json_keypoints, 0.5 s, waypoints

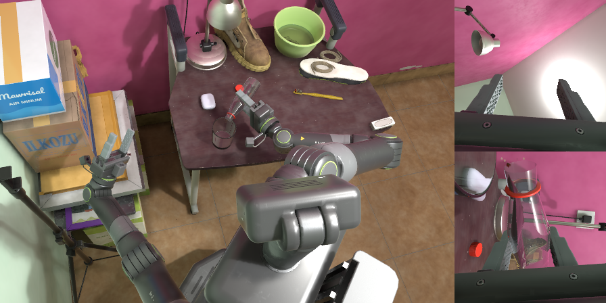R 361 -488 869, 93 -35 -9, 14 11 99, 44. L 563 -139 949, -3 -69 73, 10 72 68, 70. Camera 122 235 1980, 14 -43 -89, -86 -50 10
{"right": {"points": [248.9, -445.9, 880.1, 356.5, -491.1, 837.6, 365.2, -484.3, 900.7]}, "left": {"points": [565.8, -56.3, 861.3, 567.1, -106.4, 979.2, 558.1, -171.0, 917.8]}}

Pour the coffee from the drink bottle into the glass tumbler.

{"right": {"points": [249.2, -439.7, 886.6, 356.7, -492.3, 854.7, 365.5, -473.5, 912.3]}, "left": {"points": [565.7, -56.4, 861.4, 567.1, -106.5, 979.2, 558.1, -171.1, 917.8]}}
